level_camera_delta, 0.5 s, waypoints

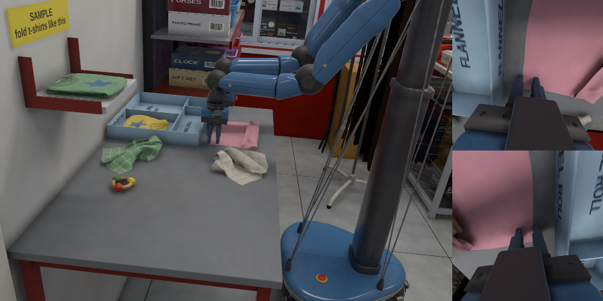R 18 610 1556, 0 100 0, -100 0 8, 22. L -5 610 1359, 0 100 0, 100 0 -9, 20. Base. Camera 1443, 3 43 90, 100 -7 0

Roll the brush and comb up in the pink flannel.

R500502500500500500490 L500502500500500500500 B500500500
